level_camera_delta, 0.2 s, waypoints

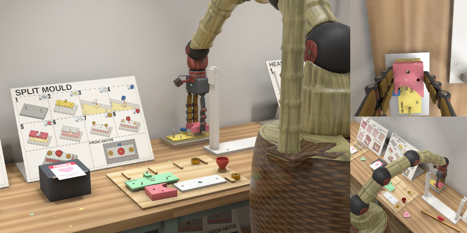R 77 540 1878, 0 100 0, 47 0 -88, 59. Camera 604, 0 26 96, 100 1 0

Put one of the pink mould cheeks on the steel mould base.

R502502499500500500490
